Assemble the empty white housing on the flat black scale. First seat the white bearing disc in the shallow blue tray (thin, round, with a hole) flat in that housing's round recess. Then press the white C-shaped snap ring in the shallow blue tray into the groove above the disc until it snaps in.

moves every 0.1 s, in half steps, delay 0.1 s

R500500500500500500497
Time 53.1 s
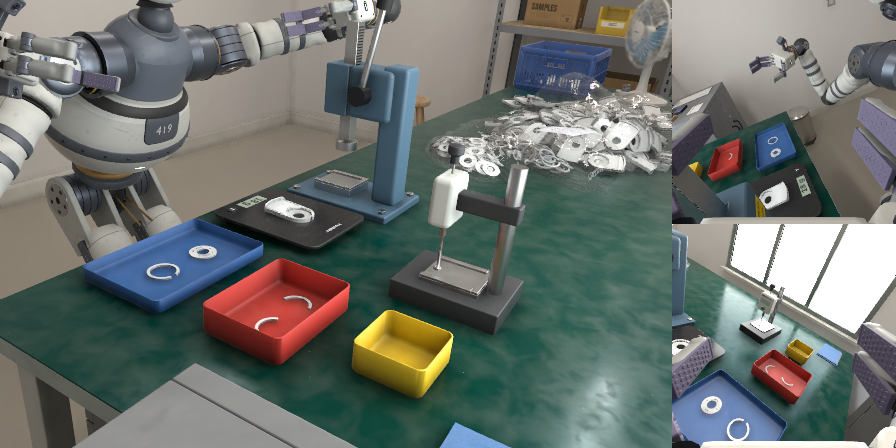C524 R428537439599509492496464407120e360596458 L487523539432508427432532566120e498534640

R504504502500502503500
R508512506504504507490
R516524512506506516500
R526538520510510523492
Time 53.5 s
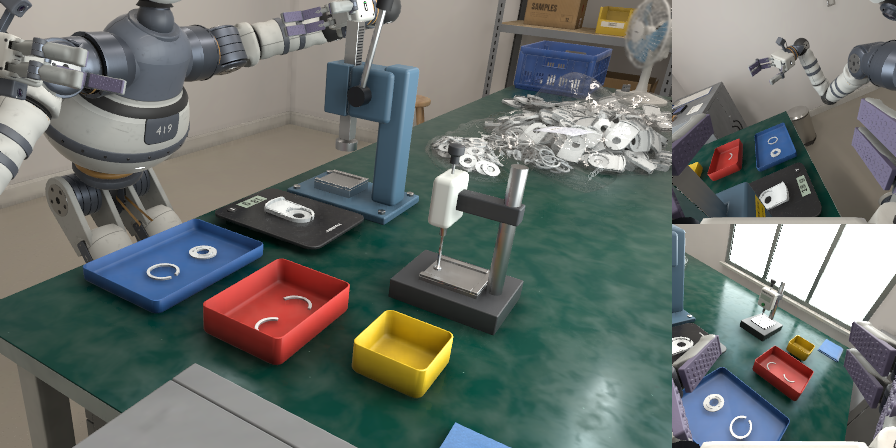C524 R429538440599513490495466406110e360596458 L487523539432508427432532566120e498534640

R533548525511514530500
R537552526512516532492
R537552526512516532500
R535552528514516533492e461424471
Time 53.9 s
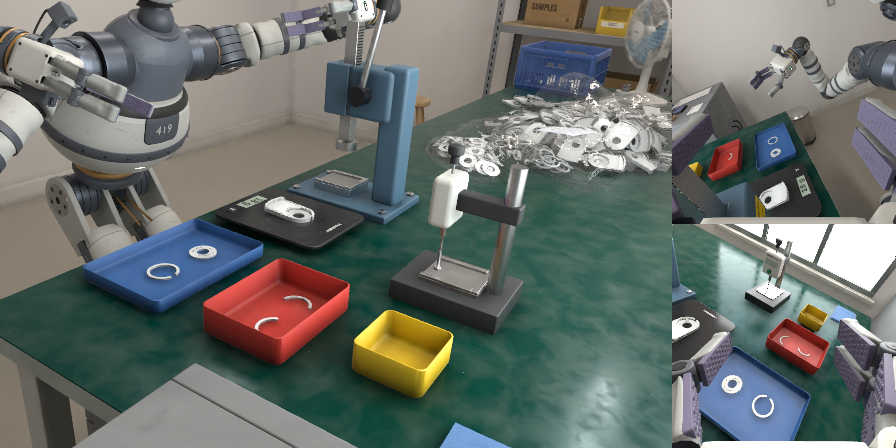C524 R436548445592535483492472404094e355591455 L487523539432508427432532566120e498534640

R535552528512514535500e448390466
R535554528512514535491e447356467
R532554527514516533500e460318476
R534552529512516532493e490302485
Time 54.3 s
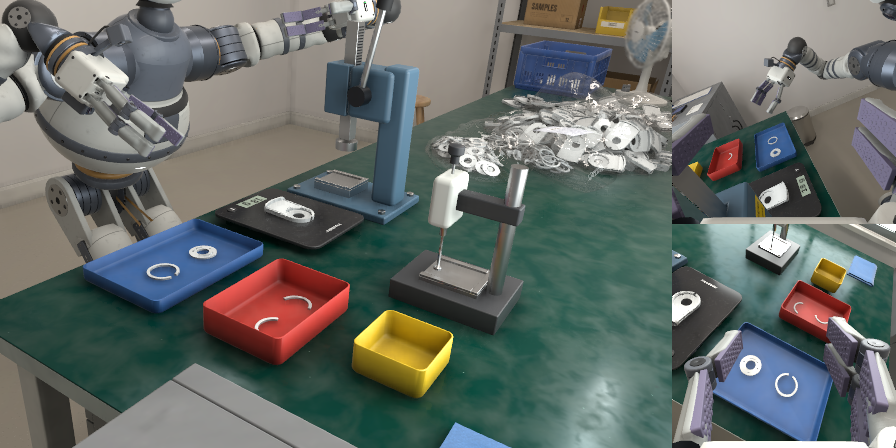C524 R444561451576560476486479403076e344558448 L487523539432508427432532566120e498534640

R535554528514514533500e530318492
R534552523515512532495e564360497
R532552515515508532500e577404496
R528554504514504533494e581446492
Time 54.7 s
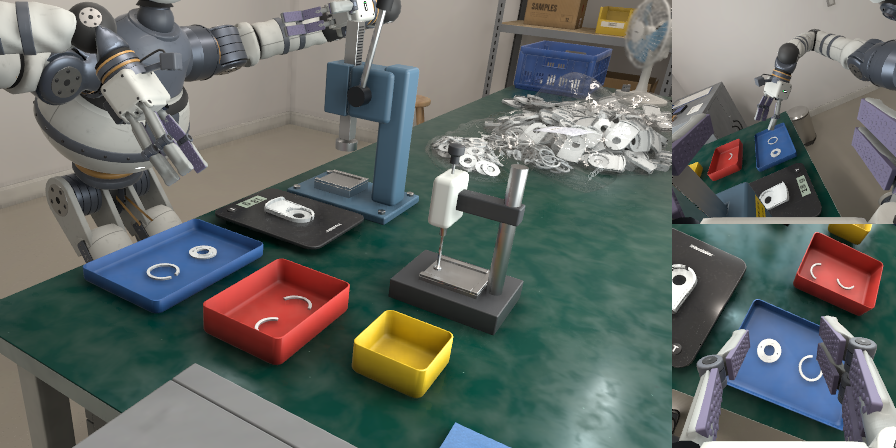C524 R451571455559577475481484403064e351531447 L487523539432508427432532566120e498534640

R526556496515500535500e579472489
R523556493516498534496e579492489
R522554491516500534500e579502489
R522552491515500532500e578508492
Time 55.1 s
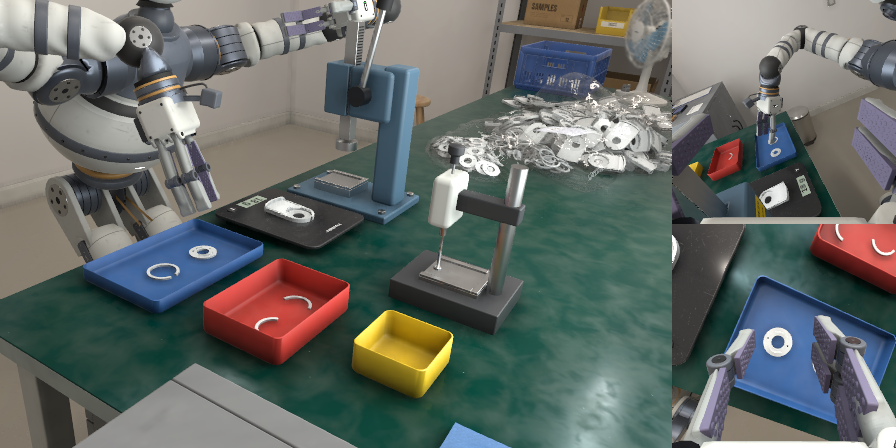C524 R456584454534593485484491402054e372523445 L487523539432508427432532566120e498534640

R517542493513500526500e565510495
R512530495509500519500e545504500
R507514499505500509500
R503506500501500501497
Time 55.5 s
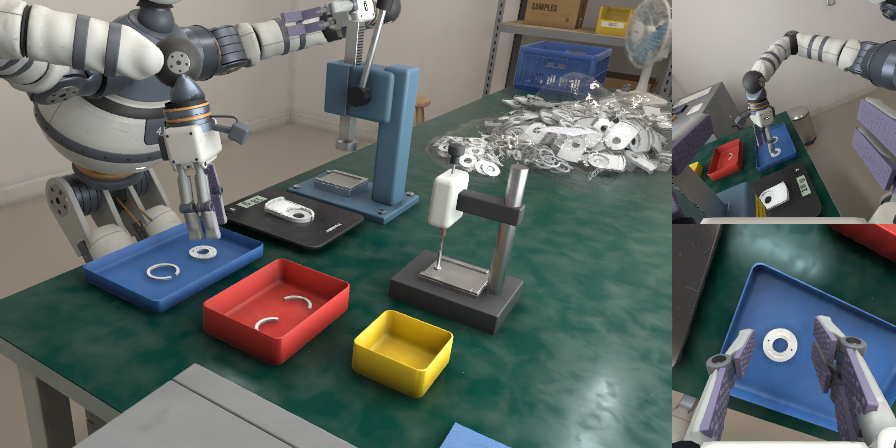C524 R459591453519598492485495401054e383524444 L487523539432508427432532566120e498534640

R500502500500500500497
hold
hold
hold
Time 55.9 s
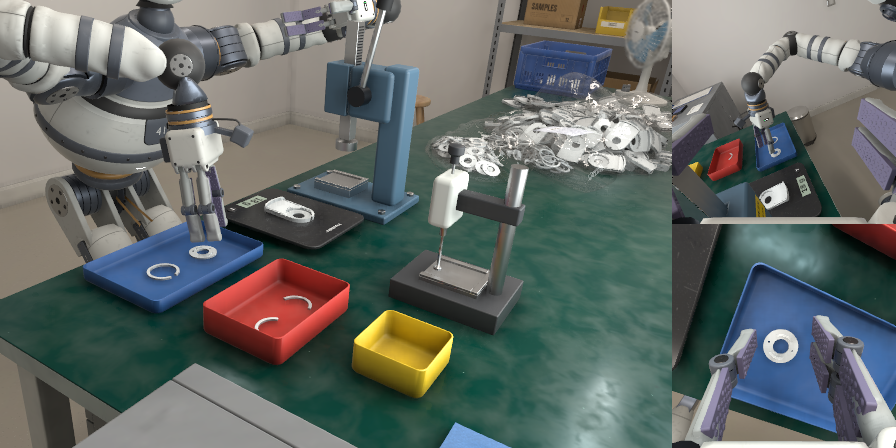C524 R459591453519598492485495401051e383524444 L487523539432508427432532566120e498534640

R500506500
R500516500e502518493
R499526501e502526490
R497532503
R498530504
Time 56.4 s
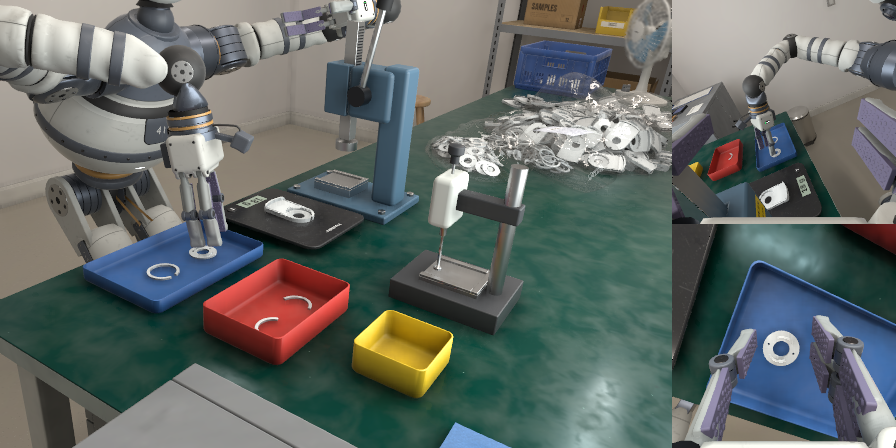C524 R459594453519598492485495401051e383527443 L487523539432508427432532566120e498534640

R500524503
R500514500
R499510499
hold
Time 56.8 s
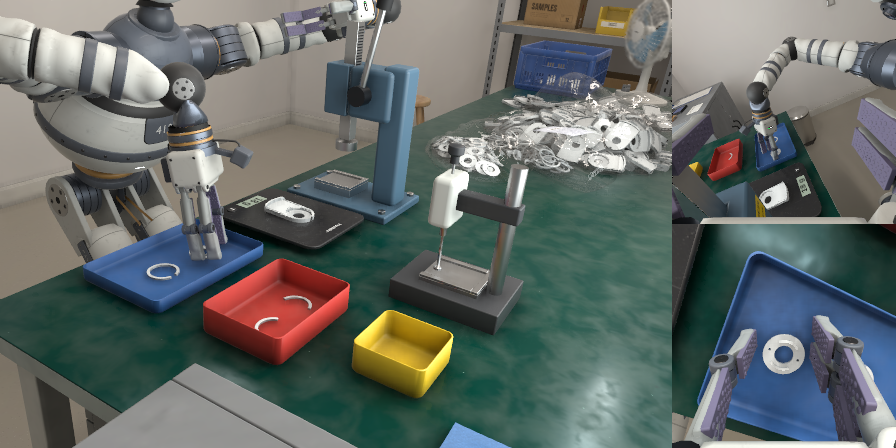C524 R459599454519598492485495401051e384529442 L487523539432508427432532566120e498534640

R500502500
hold
R500502500500500500488
hold
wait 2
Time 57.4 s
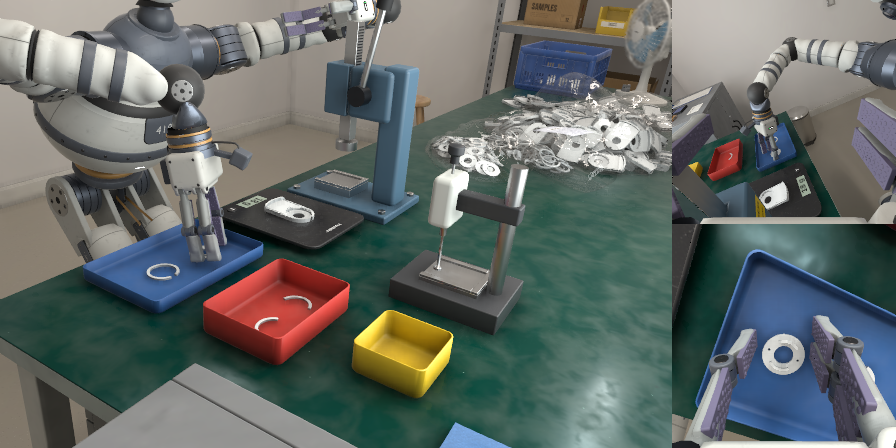C524 R459600454519598493485496401050e384529442 L487523539432508427432532566120e498534640

hold
hold
R501502501500500500500
hold
hold
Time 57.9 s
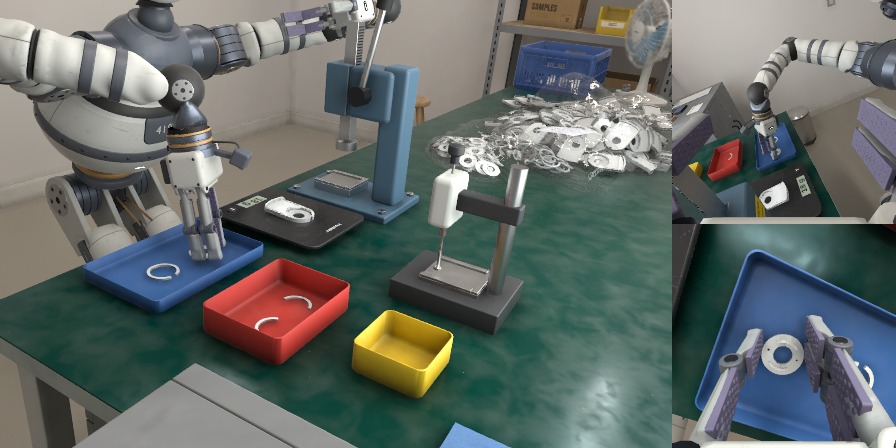C524 R459600454519598492485495401039e384529442 L487523539432508427432532566120e498534640

hold
R500500500
R500496500
R500484500
R500472500
R500460500
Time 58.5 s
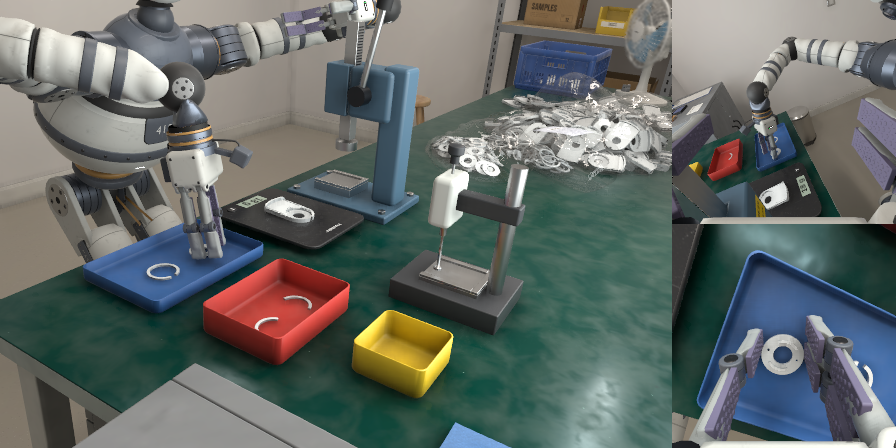C524 R459598454519598492485495401039e384529443 L487523539432508427432532566120e498534640

R500454500
R500462500
R500472500
R501486501
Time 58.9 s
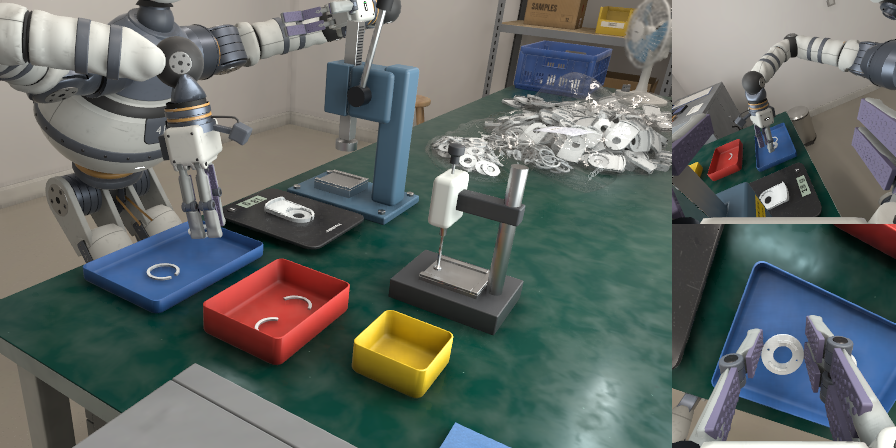C524 R459589454519598492485495401039e382525443 L487523539432508427432532566120e498534640

hold
hold
hold
R505500506500494497500
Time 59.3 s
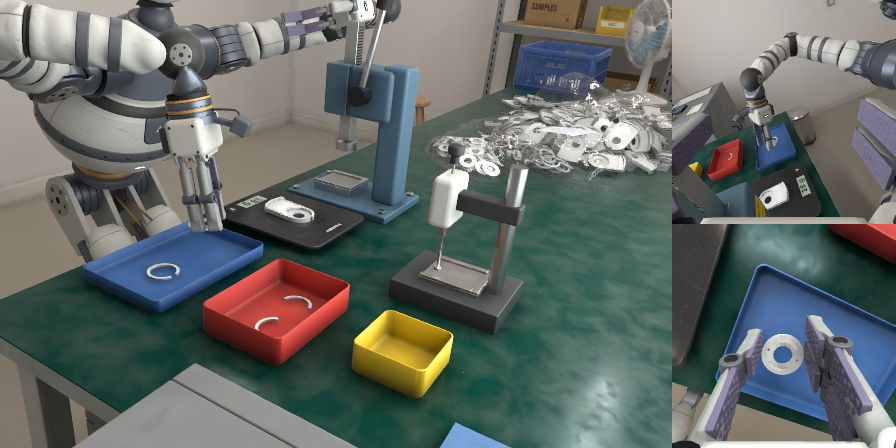C524 R459588454519598492485495401039e382525444 L487523539432508427432532566120e498534640

R510498515500488497500
R520498528500480494500
R529496541502472490500
R533494549502468487500
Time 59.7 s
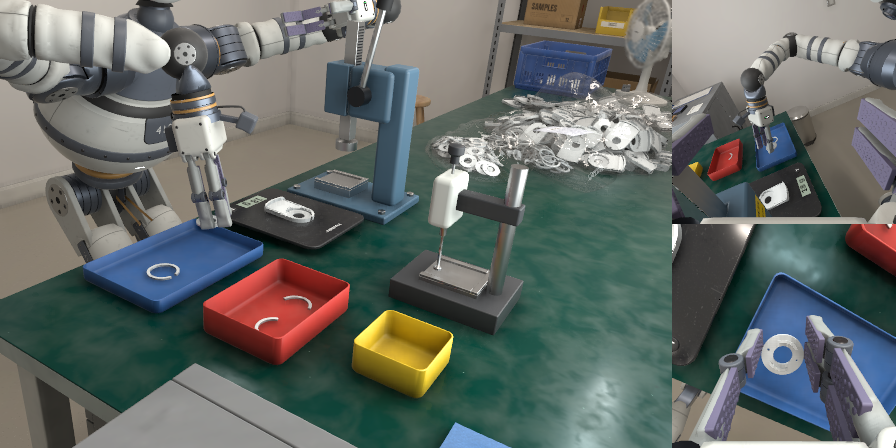C524 R463587459524597495498496400039e384525444 L487523539432508427432532566120e498534640

R534494550502466487500
R535494552501466489500
R534496553501466489500
R534494553502466487500
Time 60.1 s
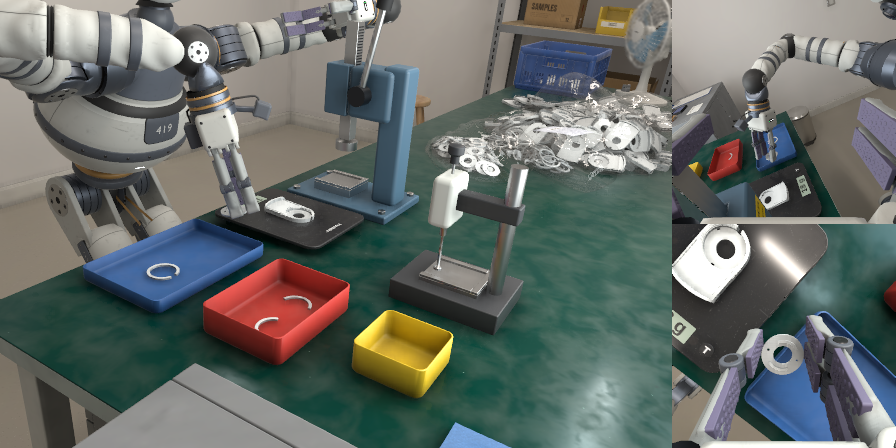C524 R470586470532595503522495403039e389525444 L487523539432508427432532566120e498534640

R534494550504464486500
R534494550502466487500
R530494546501470489500
R523496535502476490500
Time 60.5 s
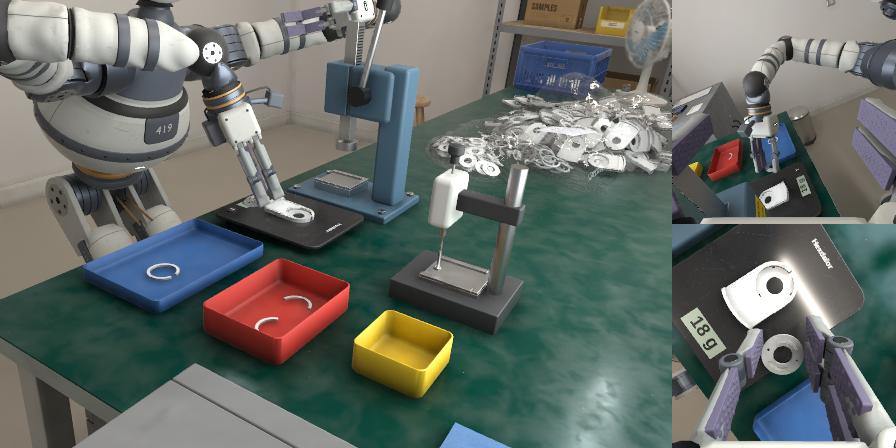C524 R477585481538592512545493411039e394526445 L487523539432508427432532566120e498534640

R516498521502484493500
R506500510
R501500504501498499500
hold
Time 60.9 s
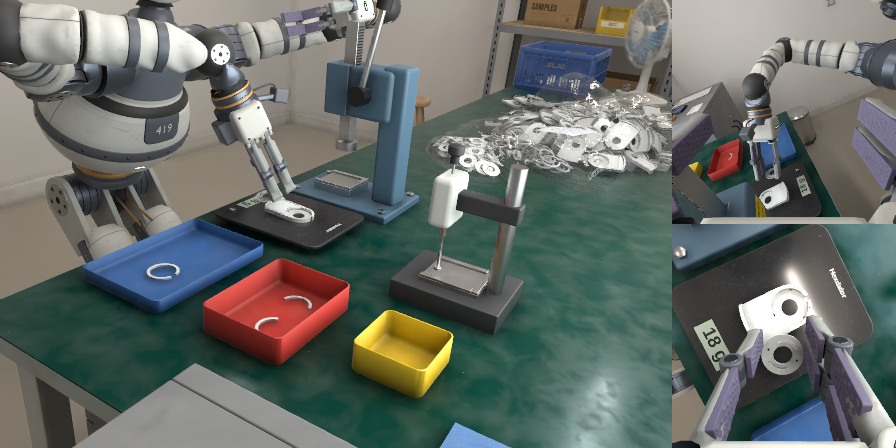C524 R479585484540591515551492414039e396526445 L487523539432508427432532566120e498534640

hold
R510504502
R519508507
R535512512
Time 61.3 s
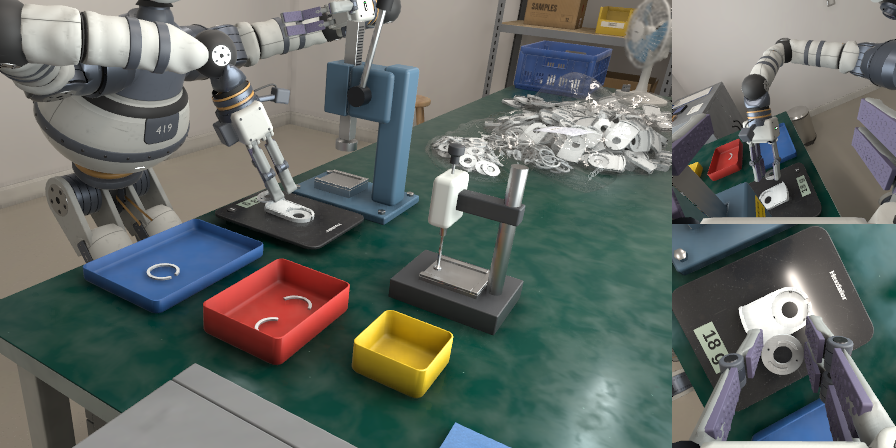C524 R481586484540590516551493414039e397527446 L487523539432508427432532566120e498534640

R546516515
R547520514
R540520512
R528518510e528500513
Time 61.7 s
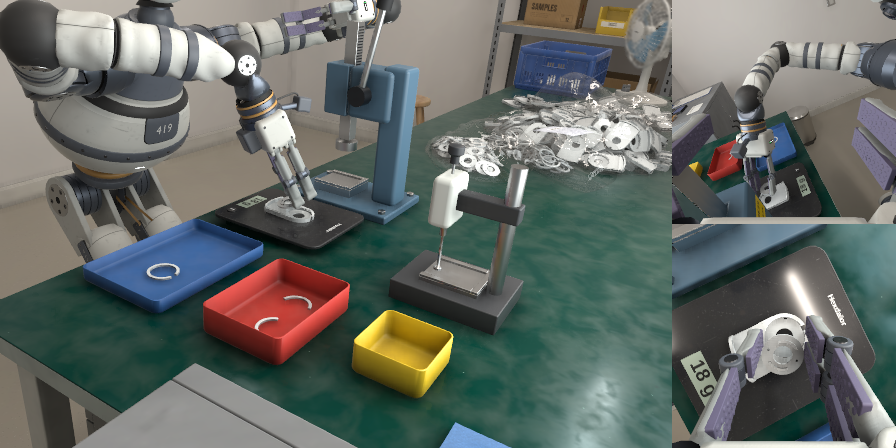C524 R490590487539591516551493414039e407528449 L487523539432508427432532566120e498534640

R515514505
R507512502
R503510500
R500508500
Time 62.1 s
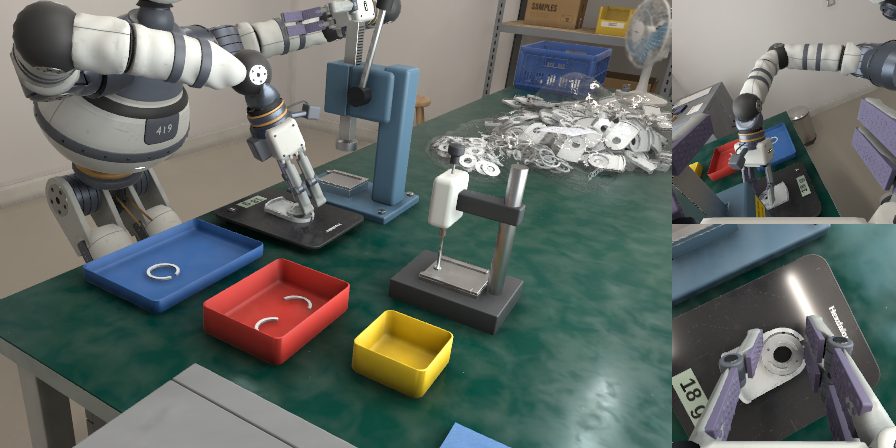C524 R492592488540590516551493414039e409528450 L487523539432508427432532566120e498534640

R500504500
hold
R500502500500500500508
hold
hold
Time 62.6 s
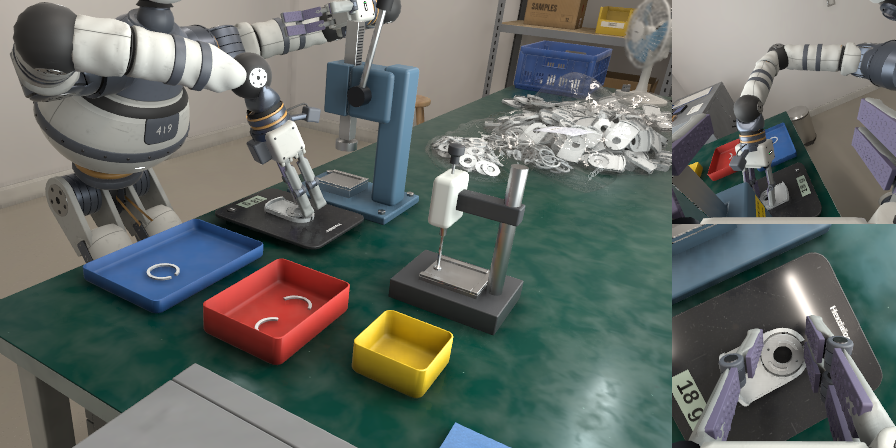C524 R492593488540590516551493414039e409528450 L487523539432508427432532566120e498534640

hold
hold
hold
R499490499
R497480497
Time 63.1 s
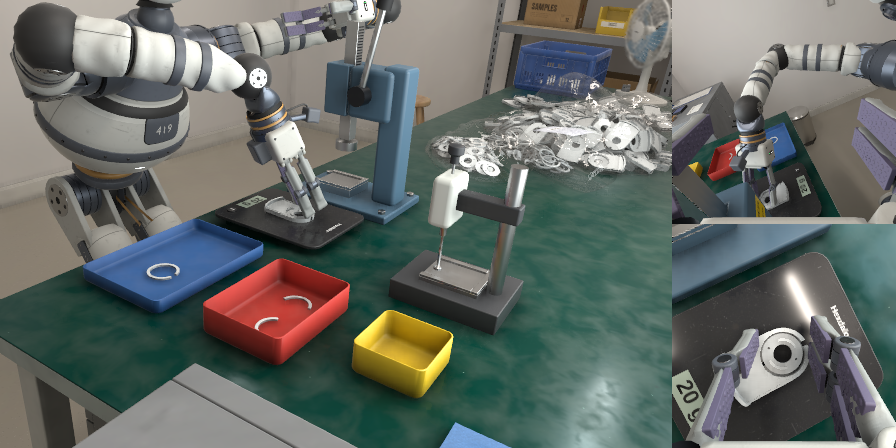C524 R492593488540590516551493414047e409528450 L487523539432508427432532566120e498534640

R491472490500506503500
R482472476498512504503
R466480458500522506500
R451490442501530510500
